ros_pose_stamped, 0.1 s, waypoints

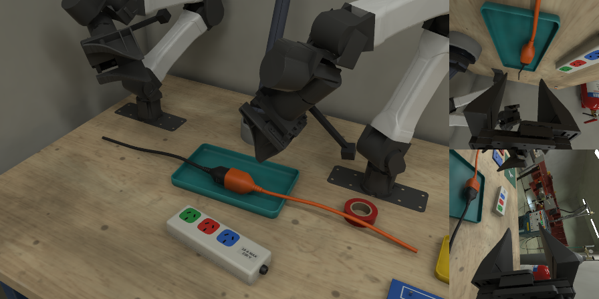R 219 -166 232, 57 79 -24, 31 6 95, 54. L 214 112 129, -5 -63 -78, 100 -3 -3, 62. Camera 803 344 566, -72 -40 -57, -49 87 0
right_pose: {position: {x: 0.2185, y: -0.1657, z: 0.2321}, orientation: {x: 0.323, y: 0.717, z: 0.604, w: 0.126}}
right_gripper: {position: 0.0537}
left_pose: {position: {x: 0.2141, y: 0.1119, z: 0.1287}, orientation: {x: 0.673, y: 0.659, z: -0.251, w: 0.221}}
left_gripper: {position: 0.0623}

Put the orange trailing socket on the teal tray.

finished: true
